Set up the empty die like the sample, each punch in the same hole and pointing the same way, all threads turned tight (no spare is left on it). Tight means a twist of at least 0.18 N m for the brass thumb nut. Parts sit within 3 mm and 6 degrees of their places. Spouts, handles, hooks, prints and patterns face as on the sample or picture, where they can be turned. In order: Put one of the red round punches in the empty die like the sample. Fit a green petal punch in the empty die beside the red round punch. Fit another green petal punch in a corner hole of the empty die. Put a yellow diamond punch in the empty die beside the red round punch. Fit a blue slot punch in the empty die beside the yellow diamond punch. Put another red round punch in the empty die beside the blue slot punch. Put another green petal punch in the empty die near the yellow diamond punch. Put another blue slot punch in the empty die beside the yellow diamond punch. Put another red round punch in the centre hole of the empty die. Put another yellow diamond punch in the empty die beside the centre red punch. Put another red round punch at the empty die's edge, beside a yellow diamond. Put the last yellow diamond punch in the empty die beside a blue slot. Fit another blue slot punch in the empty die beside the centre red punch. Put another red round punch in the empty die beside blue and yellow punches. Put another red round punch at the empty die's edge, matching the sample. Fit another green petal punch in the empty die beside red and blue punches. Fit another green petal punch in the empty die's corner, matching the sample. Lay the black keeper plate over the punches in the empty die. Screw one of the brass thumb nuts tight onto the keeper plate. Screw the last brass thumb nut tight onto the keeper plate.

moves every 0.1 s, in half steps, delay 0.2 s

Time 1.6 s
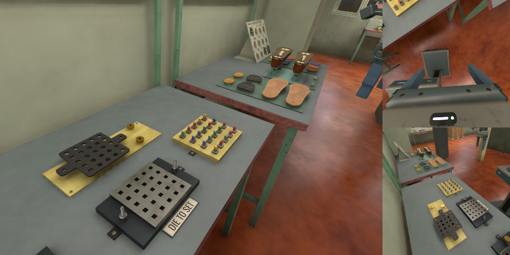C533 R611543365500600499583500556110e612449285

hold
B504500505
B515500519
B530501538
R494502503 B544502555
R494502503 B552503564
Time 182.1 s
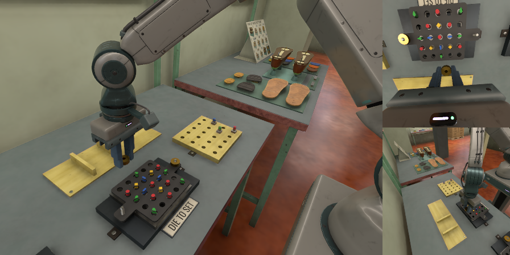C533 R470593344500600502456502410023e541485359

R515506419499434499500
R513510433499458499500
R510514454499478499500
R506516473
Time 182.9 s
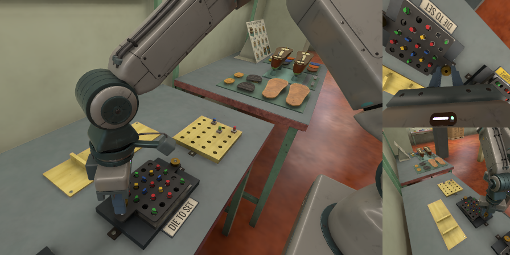C533 R475596320501600501516500401023e536486355

R500500500
R500502500
R500504500
R501508499
R501512499
R500512500
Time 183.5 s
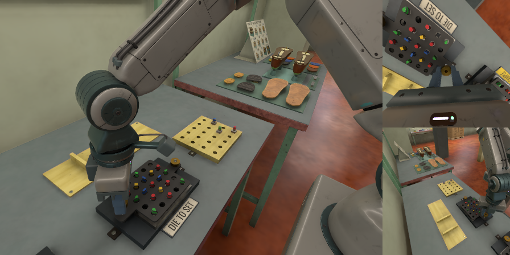C533 R475597320501600501516500401023e535486355

R500512500
R500512500
R500512500
R500510500
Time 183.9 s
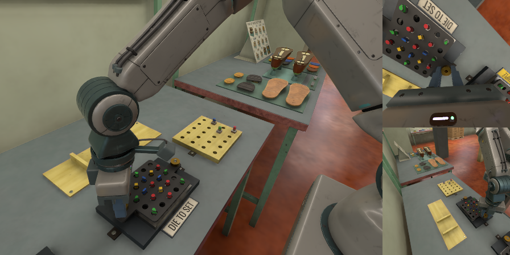C533 R475599320501600501516500401023e534487356

R500508500
R500500500
hold
hold
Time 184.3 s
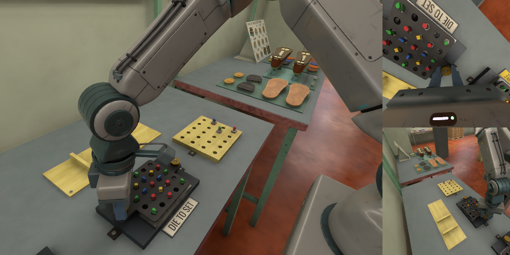C533 R475601320501600501516500401023e533488356

hold
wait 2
R500500500500524500500
R501500499500552500500
R501500499500584500500
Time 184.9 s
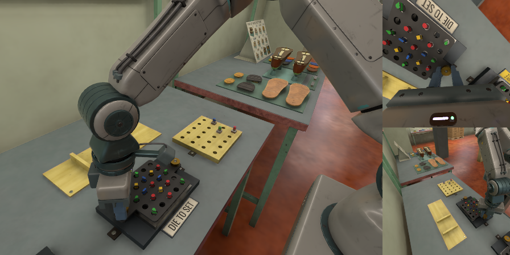C533 R475601320501600501514500401023e533488356

R501500499500606500500
R501500499500618500500
R501500499500620500500
R501500499500620500500
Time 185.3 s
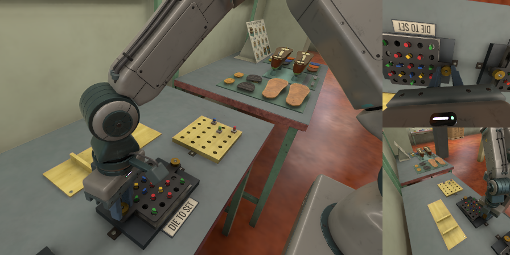C533 R475601320501600501452501412023e532483350

R500500500500620500500
R500500500499620499500
R500500500499620499500
R501500499500620500500
